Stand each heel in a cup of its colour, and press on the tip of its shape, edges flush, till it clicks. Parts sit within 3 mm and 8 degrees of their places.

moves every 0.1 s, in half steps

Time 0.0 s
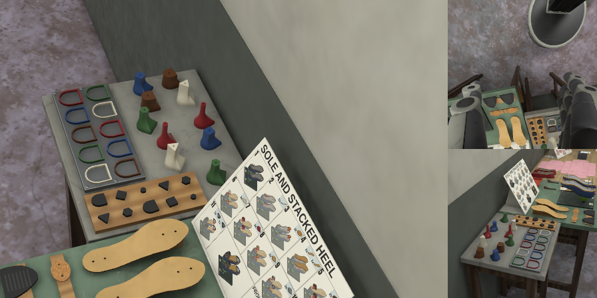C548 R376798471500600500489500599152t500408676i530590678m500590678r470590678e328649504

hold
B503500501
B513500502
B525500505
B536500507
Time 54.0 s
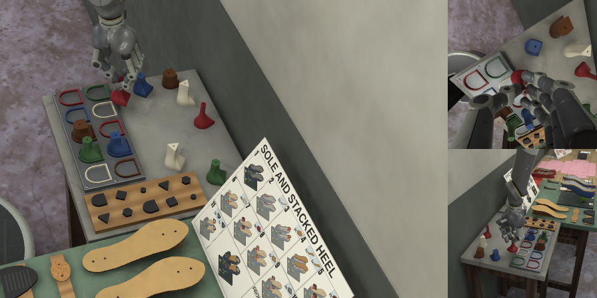C548 R469834600512599498598487484008t500486674i530506674m500518679r470506674e418677609

R413494497499466497500t500508497r500500501
R415496493499468497500
R414498495501468496500t500508497
R415502498501466496500t500506498i500501500m500486495r500501500e532490410
R422504496501466496500m500487495e525502439
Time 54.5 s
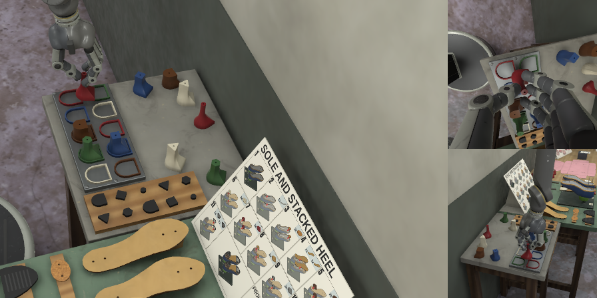C548 R448833599517599502598483513008t500486674i530507675m500517679r470506675e425668585

R434508500501468496500t500505499i500502501m500487496r500502501e524510454
R459508501503476499500e519514467
R479508498503484499500e514512480
R492506499501490498500t500506498m500490496
R494502498500496500500t500505498
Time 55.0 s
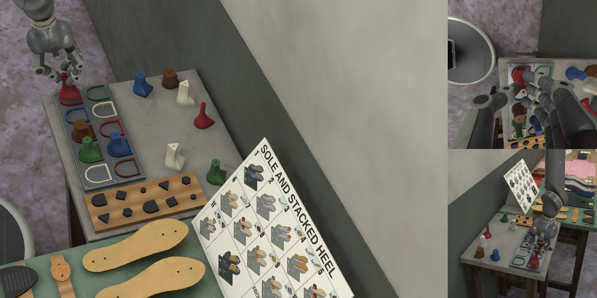C548 R435835599519598507591480537009t500484676i530508676m500516679r470508676e429670577

R498500499t500504499i500501501m500491497r500501501
Rt500503499i500502501r500502501
Rm500492497
Rt500503499
Rt500502499i500501500r500501500
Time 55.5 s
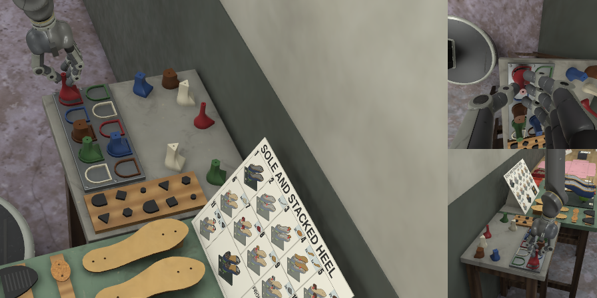C548 R435835599519598507591480537009t500483676i530510677m500516679r470510677e429670577

Ri500501500m500493498r500501500
hold
Rt500504498m500492497
Rt500505498
Rr500499500
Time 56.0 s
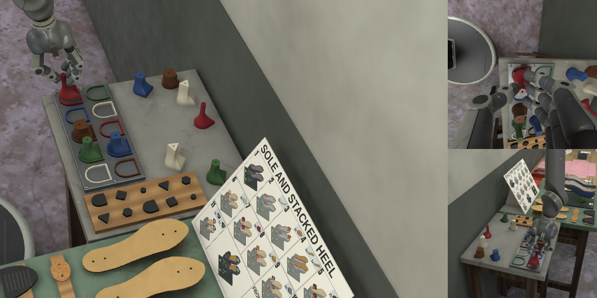C548 R435835599519598507591480537010t500482676i530511677m500515679r470511677e429670577

R500502500t500506498i500499500m500492497
R501508503501502496500t500507498
R501514503502502494500
R500514500t500506498
R497512501t500505498m500492497
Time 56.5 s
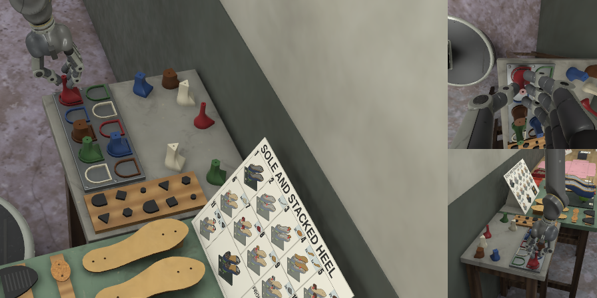C548 R435838599521597508591478536009t500483676i530510677m500515679r470510677e432674576

R494506500t500504499
R493502497499500502500i500501500m500493497r500501500
R503504499496500509500t500503499
R514506503494500515500
R515506506494500515500m500493498
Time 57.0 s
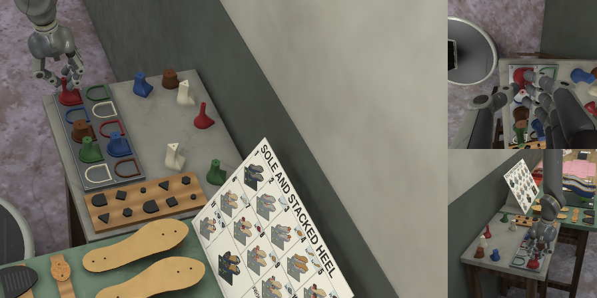C548 R435840599515599506592484536009t500483676i530511677m500515679r470510677e431674580

R510504506496500511500m500492498
Rt500504499i500499500m500491497r500499500
hold
hold
Rt500503499m500494498
R500500500t500501500i500501500m500499500
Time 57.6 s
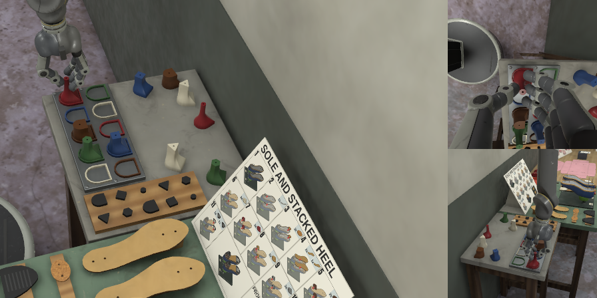C548 R437840600510599504593489536009t500483676i530510677m500515679r470510677e428673585

Rt500499500i500502500m500501500r500502500
R501498498t500497500i500503500m500503500r500504500
R500486500t500496500i500505500m500504500r500505500
R502472501500502500500t500494499i500507500m500506499r500508500
R513464505500508500500t500490500i500513501m500510500r500513501
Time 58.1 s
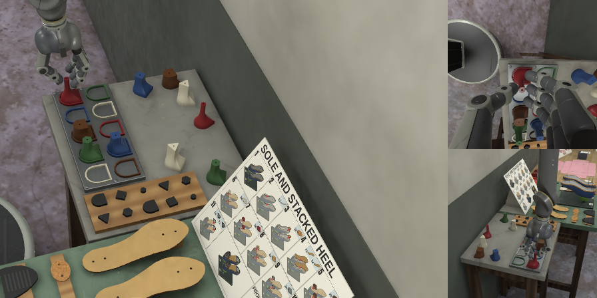C548 R437837600510599504593489536017t500479676i530515677m500519679r470514677e426669586

R530464511499516502500t500492500i500512501m500508500r500512501
R552478522499524502500m500506500
R570496531499528502500m500502499
R575510533499532502500r500502500
R577514534499532502500i500501500
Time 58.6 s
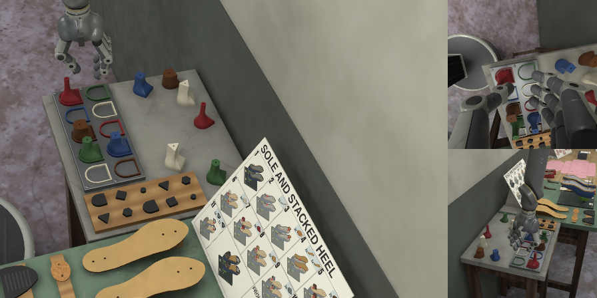C548 R452833606509600502599491513033t500471676i530526678m500527678r470526678e417669602

R575516533500532500500
R576516531500532500500e483558573
R574520531500532500500e488564564
R573520532500532500500
R568520528500532500500
